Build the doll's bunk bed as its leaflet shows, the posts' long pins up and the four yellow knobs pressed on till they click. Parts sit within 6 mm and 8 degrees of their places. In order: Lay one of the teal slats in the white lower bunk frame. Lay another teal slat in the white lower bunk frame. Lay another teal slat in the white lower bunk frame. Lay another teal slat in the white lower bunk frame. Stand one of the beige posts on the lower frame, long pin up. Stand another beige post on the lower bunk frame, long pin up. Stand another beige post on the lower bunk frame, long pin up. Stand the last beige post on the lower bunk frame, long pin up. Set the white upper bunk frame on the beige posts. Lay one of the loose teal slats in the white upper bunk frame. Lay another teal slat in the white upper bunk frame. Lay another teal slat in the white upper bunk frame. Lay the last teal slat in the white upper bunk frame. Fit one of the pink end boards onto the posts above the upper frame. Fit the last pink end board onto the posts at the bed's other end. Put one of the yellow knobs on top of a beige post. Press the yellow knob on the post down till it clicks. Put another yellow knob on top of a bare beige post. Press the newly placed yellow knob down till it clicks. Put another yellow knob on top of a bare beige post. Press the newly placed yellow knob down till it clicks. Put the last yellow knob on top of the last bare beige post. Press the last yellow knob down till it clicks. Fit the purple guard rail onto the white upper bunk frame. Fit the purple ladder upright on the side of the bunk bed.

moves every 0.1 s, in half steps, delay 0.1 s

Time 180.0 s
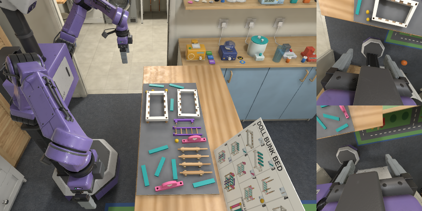C547 R450648306500600500502500400094e398591372 L451656488500600501502501400094e392601548

hold
B504500500
B516500500
B532500499
B546500499
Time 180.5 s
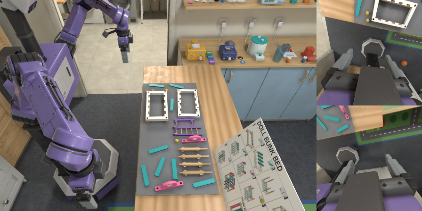C547 R454647306501600500502500400094e404590372 L455655488501600501502501400094e399601548

B556500498
B561500498
B561500498
B555500498
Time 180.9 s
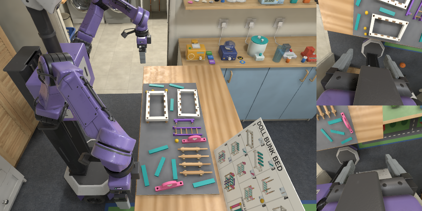C547 R480648306500600500502500400094e427591372 L481656488500600501502501400094e423601549

B545500499
B531500499
B515500500
hold
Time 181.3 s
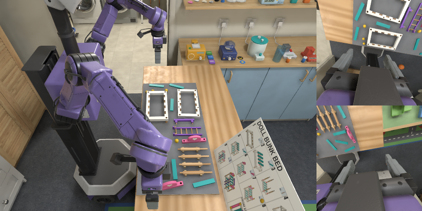C547 R494648306499600500502500400094e441591372 L496656488499600500501501400094e437601549

hold
hold
hold
hold
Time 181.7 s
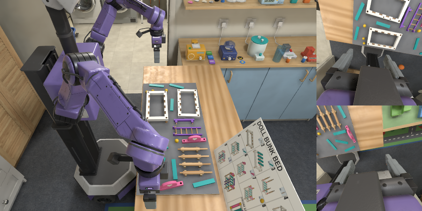C547 R492647306500600500502500400094e440590372 L494656488500600501502501400094e436601549

hold
hold
L496498500
hold
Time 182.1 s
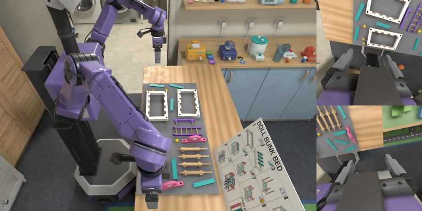C547 R492647306500600500502500400094e440591372 L494656488500600501502500400094e436601549

hold
hold
R498504500
R496514504502502504500
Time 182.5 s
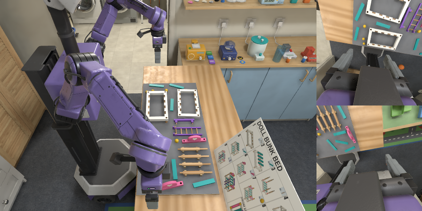C547 R493648306500600500502500400094e440591372 L494656488500600501502501400094e436601549

R494530508502504508500e500502490
R492552514504506516500e497504480
R491572520505506522500e493504472
R487588528505506526500e495506464
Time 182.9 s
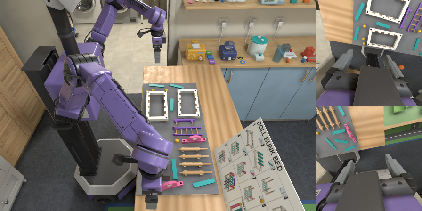C547 R492654308493600502499502400094e440591370 L494656488500600500502500400094e436601549

R485602538503506528500e495508460
R487608548501502530500e493512454
R494612560497498530500e493514450
R502608572491490526500e490516444
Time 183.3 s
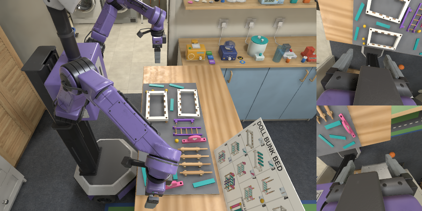C547 R489671315477597503497502400094e439593363 L494656488500600500502500400094e436601549

R514602584486484518500e486518442
R531588593480478507500e482522438
R549572607478472495500e482526436
R565552622477468479500e482530434
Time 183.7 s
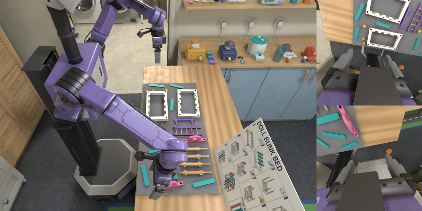C547 R493686328470595492507493400094e437596354 L494656488500600500502500400094e436601549

R578532640481466468500e484534434
R576514656489466460500e490542434
R563502668499472464500e500552436
R539498669509478472500e510562438
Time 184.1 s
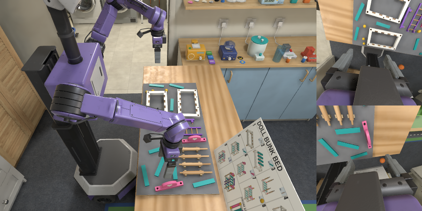C547 R504690351489597480522483404094e436602344 L494656488500600500502500400094e436601549

R510496660516484482500e518570439
R488492640520490491500e520576441
R471488617520494499500e519580445
R464482591520500503500e515580450
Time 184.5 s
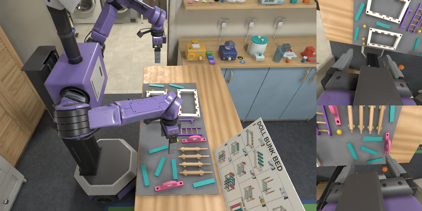C547 R505689375498599487528489405094e439612336 L494656488500600501502501400094e436601549

R466476567518502504500e509576456
R469472545514506502500e503572460
R475470527512506500500e497564464
R480470515510508498500e493556468
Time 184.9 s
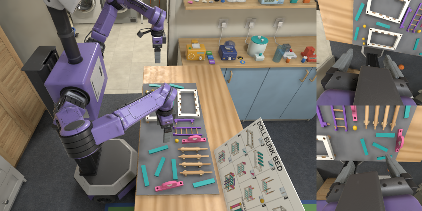C547 R500685384497600496526497404094e440624329 L494656488500600500502500400094e436601549

R484472504508508496500e491546474
R488476500506508496500e491536480
R492482496504506496500e492528484
R494486496502504498500e494522488
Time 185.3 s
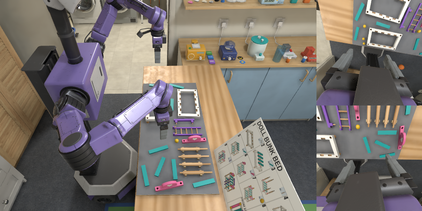C547 R498681385499600500522500402094e439630326 L494656488500600501502501400094e436601549

hold
R498496498500502500500
hold
hold
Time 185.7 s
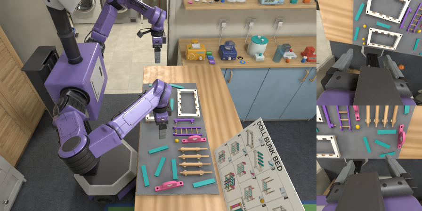C547 R497680384500600500521500402094e439632325 L494656488500600500502500400094e436601549

hold
R500512502500498500500 L502508510
R498530502 L507518522
R496562506500494500500 L513536548
R494592508500492500460 L520554569
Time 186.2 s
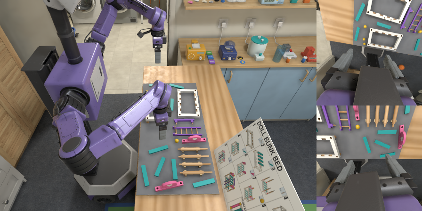C547 R497684384500600500522500402094e439633325 L495658490500600500502500400094e436603550

R492618510500488500460 L527570593e496554560
R490634512500488500460 L529580605
R490636512500488498477e514546498 L531586613
R490632510500488498500e516548500 L531588613500500500500
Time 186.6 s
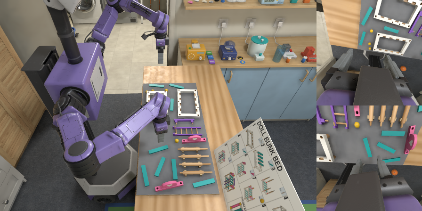C547 R496703386499600500527500404032e441639324 L499669506500600500501500400094e435611560

R492614508500490498500 L529584609
R496594504500492498500 L527578601
R498568502 L522568587
R500546500 L520556573e491544526
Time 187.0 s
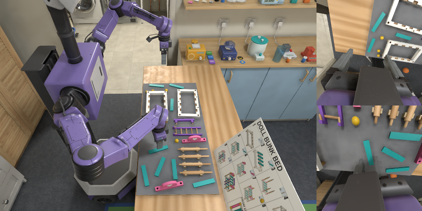C547 R495719387500600499532499405032e443645324 L504682522500600500501500400094e433621567

R500526500502498500500 L513540554
L509526536
L505514520
R500500500500500500500
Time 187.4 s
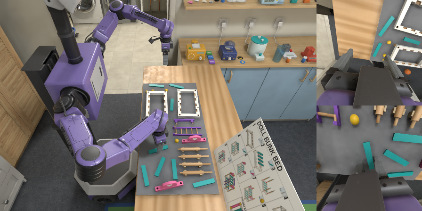C547 R495723387500600500533500406032e444646325 L506688529500600500501500400094e433625570

hold
hold
hold
R498508498
R498518498
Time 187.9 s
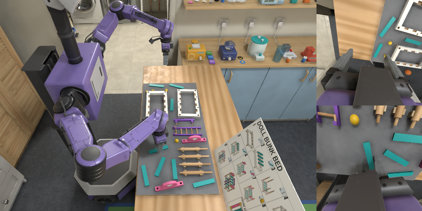C547 R495723387500600500533500406032e444646325 L506688529500600500501500400094e433625570

R498530498
R498534500
R500532500
R500526500
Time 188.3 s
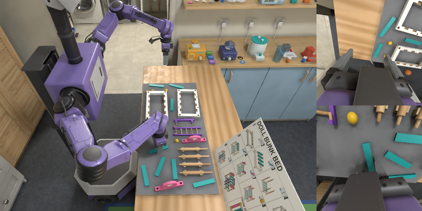C547 R495728387500600500533500406032e444647325 L506688529500600500501500400094e433625570

hold
R498508500
hold
R498500500500500500468
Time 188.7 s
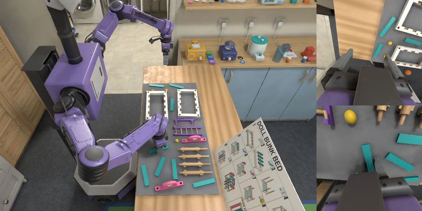C547 R495730387500600500533500406032e445648325 L506688529500600500501500400094e433625570

hold
hold
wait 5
R500490500
R500476504
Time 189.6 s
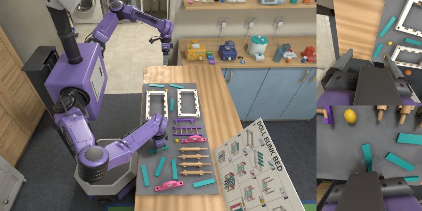C547 R495729387500600500533500405019e445648325 L506688529500600500501500400094e433625570

R500456518496506498500
R499442540494510496500
R498438572490516494500e547462539
R497444600488518494500e570456562
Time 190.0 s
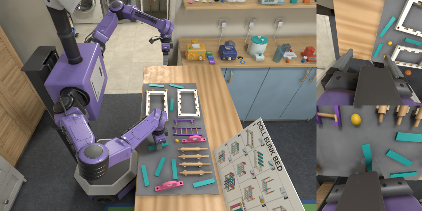C547 R495722392502600497529497404019e447644327 L506688529500600500501500400094e433625570

R495454620488518494500e586454588
R495464630488518494500e589450604
R494470632490518494500e583450618 L500500500
R494470634490518494500e575452628
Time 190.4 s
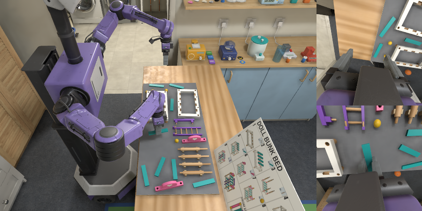C547 R494715411504599490519489402019e461636342 L506688529500600500501500400094e433625570

R494472634490518496500e566456636
R494474632490518496500e554458643
R493484624488518496500e544470641 L500500500
R493496612488516496500e532480631
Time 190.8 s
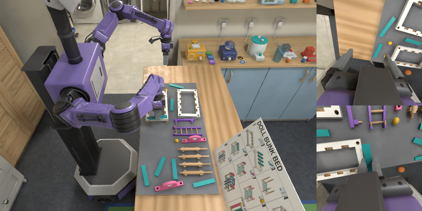C547 R493711432505598483508482402019e471629364 L506688529500600500501500400094e433625570

R496516586490514496500e525502605
R498534556494512496500
R499538528
R500534510
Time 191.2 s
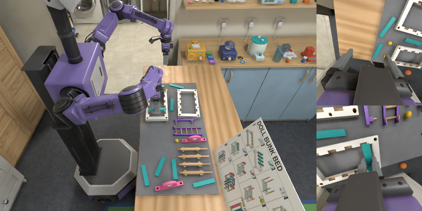C547 R493715443505597478501477403019e474630379 L506688530500600500501500400094e433625570

R500520502
hold
hold
hold
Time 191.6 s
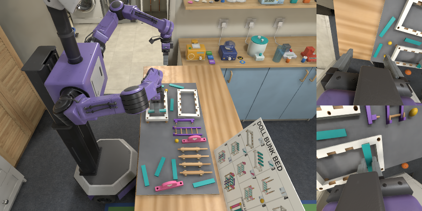C547 R493717443505597478500478402019e475631380 L506688529500600500501500400094e433625570

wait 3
R500502498
R500506496
R498510494
R498512494
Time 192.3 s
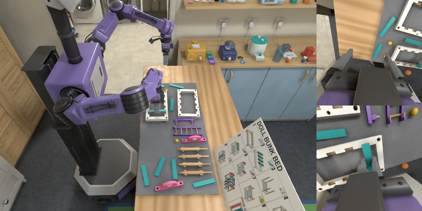C547 R493718443505597478500478402019e475631379 L506688529500600500501500400094e433625570

R496508496
R496506498498500502500
R496504500498500508500
R498504502500500510500
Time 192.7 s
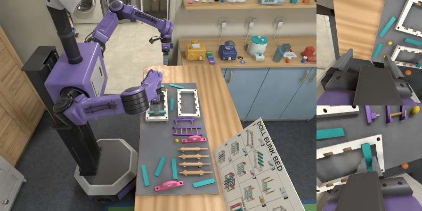C547 R492719442504597477501477403019e475632380 L506688529500600500501500400094e433625570

R500504504
R500504504510500506500
R500506502524500501500e499524446
R500508500534500501500
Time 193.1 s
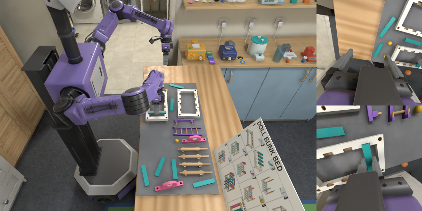C547 R492720443500598481502481402019e475634378 L506688529500600500501500400094e433625570

R500510498536500501500
R502510496530500501500
R502508498
hold
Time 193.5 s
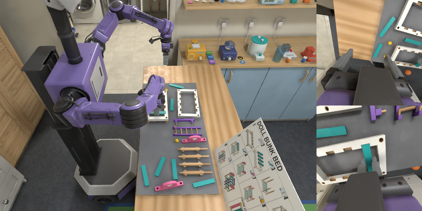C547 R492722443500600499502499400019e474638367 L506688529500600500501500400094e433625570

hold
hold
R500502500500500500510
R500502500500500500508
hold
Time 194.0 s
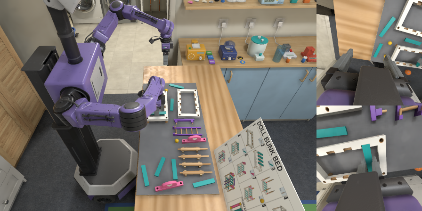C547 R492722443500600500502500400028e474639366 L506688529500600500501500400094e433625570

hold
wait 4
R500488500 L494510494
R500472496 L488522486500504500500
R504446484e487476478 L473546471500508500500
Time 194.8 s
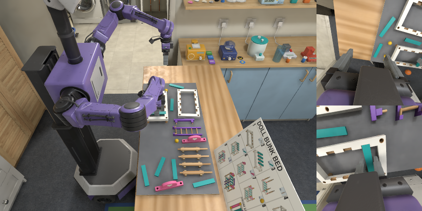C547 R493721443500600500502500400027e474638366 L505688529500600500501500400094e433625570

R507428466e479468461 L461568457500512500460
R514422432e466468433 L448590443500514500460
R519428401e454474411 L442602436500516500460
R525438379e443484397 L444608437498516500478
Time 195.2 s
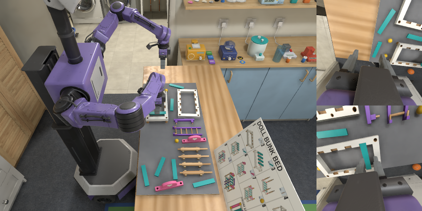C547 R494711437500600500502500400027e469633357 L500699523500600500495500400041e433628571

R528448367e435494394 L451606445498516500500
R528454363e431500400 L463596461498514500500
R528456361e430506408 L475582475500512500500
R528458361 L488562486
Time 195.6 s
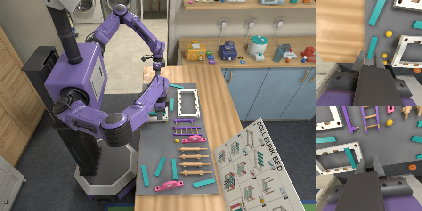C547 R498702417501600500502500400027e459633341 L492715514500600500487500401032e437632570

R528458361 L496542494
R530458359 L498524498
R528458361e432516442
R526460367e441520452 L500504500
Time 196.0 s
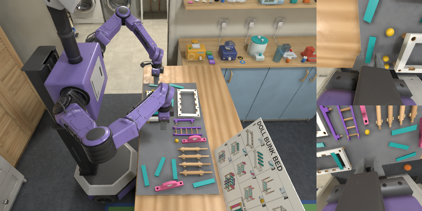C547 R503695395500600500502500400027e447634330 L491722513499600500485500401032e439633569

R525462377
R521468395
R520474413
R512482438
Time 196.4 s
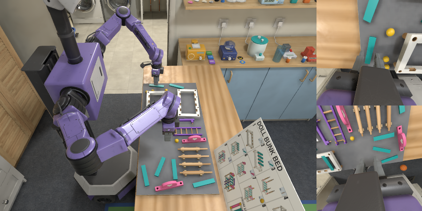C547 R507690377500600500502500400027e440636324 L491723513500600500485500401032e439633569

R509488458
R505494476
hold
R502498496500500500500
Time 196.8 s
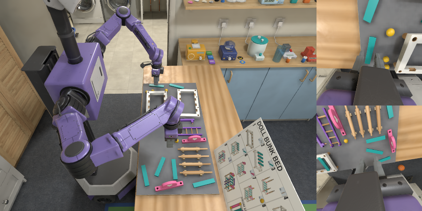C547 R508688370500600500502500400027e438637323 L491723513500600500485500401032e439633569

hold
hold
L498508498
L498518498
L498530498
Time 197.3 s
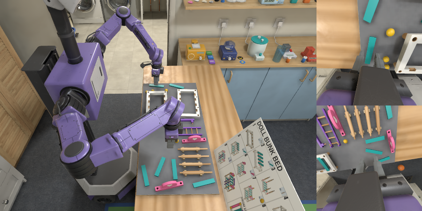C547 R508687369500600500502500400027e438637323 L491723513500600500485500401032e440634569

L498534498
L498532498e508514500
L498526500
hold
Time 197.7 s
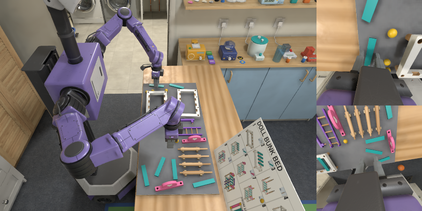C547 R508688369500600500502500400027e438637323 L491728513499600500485500401032e442635569

L500508500
hold
L500500500500500500468
hold
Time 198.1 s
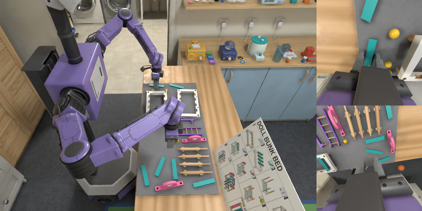C547 R508688369500600500502500400027e438637323 L491730513500600500485500401032e442636569

hold
L500500500
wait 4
L500488500
L500476498498500498500
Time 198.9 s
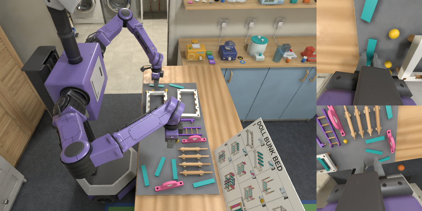C547 R508688369500600500502500400027e438637323 L491730513500600500485500401019e442636569

L500454484494496498500
L501440462490492498500
L502432432486490498500e506476490
L503432404482488498500e521470475
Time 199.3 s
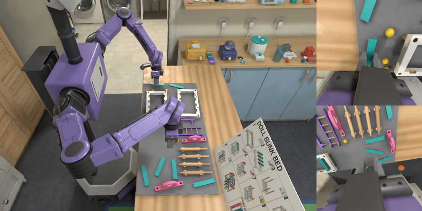C547 R508687370500600500502500400027e438637323 L491723510501600497487497401019e440633569

L503440382480486499500e535470465
L505448374480486499500e543468457
L505462374480486497500e547474453
L503480384480488497500
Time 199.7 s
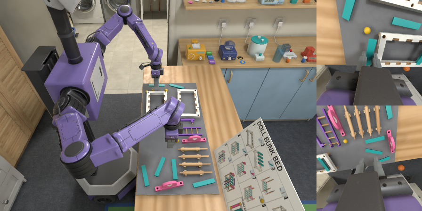C547 R508688369500600500502500400027e438637323 L492713492502599488494488401019e447628562

L502506410482488496500
L500526440484490498500
L501534468
L502530488
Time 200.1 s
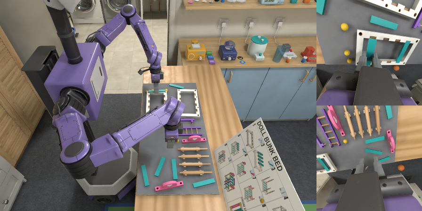C547 R508688369500600500502500400027e438637323 L492714478505598479500479402019e452628557

L502520496
L500510500
hold
hold
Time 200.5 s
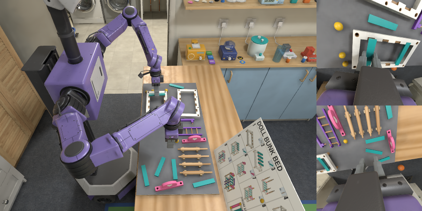C547 R508688369500600500502500400027e438637323 L492717478505597478501478403019e453629557

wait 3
L500502500
L500506498
L500512498
L498512498
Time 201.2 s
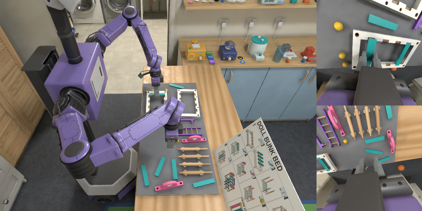C547 R508688369500600500502500400027e438637323 L492718477505597478501478403019e453629557

L496508498
L496506500500500502500
L496506500500500508500
L498506502500500510500
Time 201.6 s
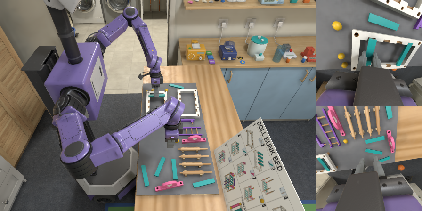C547 R508688369500600500502500400027e438637323 L492719477505597478501477403019e454629556

L500504502
L500504502510502504500e512498486
R498500500 L500504502524500501500
L502508500534500501500
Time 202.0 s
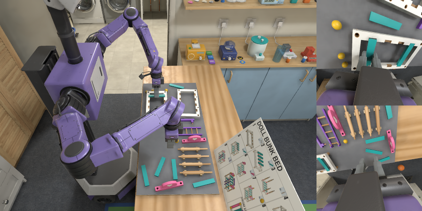C547 R508688369500600500502500400027e438637323 L492720478500598480501480402019e456629554

L502510498534500501500
L502512498528500499500
L502508498518500500500
hold
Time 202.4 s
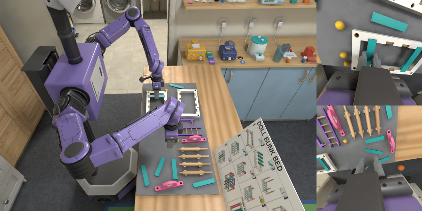C547 R508688369500600500502500400027e438637323 L492722477500600497502497400019e461624544

L500502500504500500500
hold
hold
hold
